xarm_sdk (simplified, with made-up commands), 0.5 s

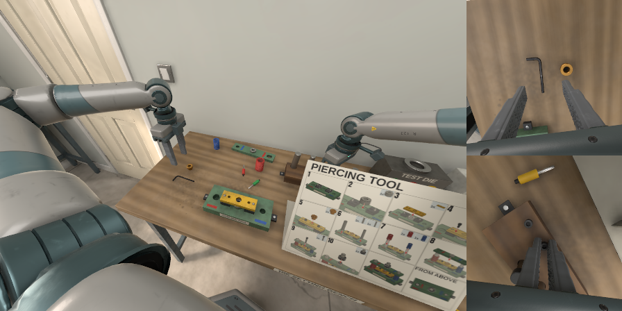R 678 -70 916, 0 0 -100, -88 47 0, 12. L 422 481 990, 0 0 -100, 98 21 0, 60. Base. Head 31 41. Camera 127 45 1419, 64 38 -66, 51 -86 0
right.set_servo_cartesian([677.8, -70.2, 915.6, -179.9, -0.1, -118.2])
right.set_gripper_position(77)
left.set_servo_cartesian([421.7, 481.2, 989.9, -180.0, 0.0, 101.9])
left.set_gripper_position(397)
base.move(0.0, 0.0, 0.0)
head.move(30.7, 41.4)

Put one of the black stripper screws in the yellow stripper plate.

right.set_servo_cartesian([677.3, -66.7, 968.2, -180.0, -0.2, -117.2])
right.set_gripper_position(1)
